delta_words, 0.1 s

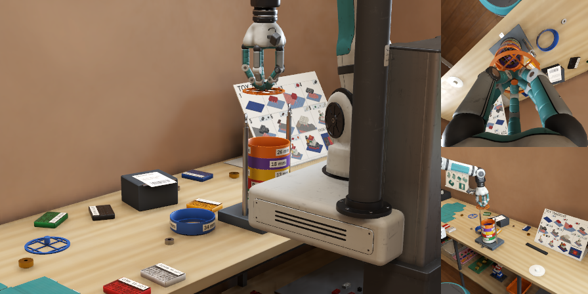R 106 291 1765, 0 100 -1, -73 0 68, 9, tips 0 -12 146, 11 -4 147, 7 10 146, -7 10 146, -12 -4 146. Base. Camera 646, 0 25 97, 100 0 0

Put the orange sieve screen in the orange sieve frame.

R right 13 down 35 away 27 tipaway 0 close 9t500509494i485505491m492489492r510488491l514505491 B500500500
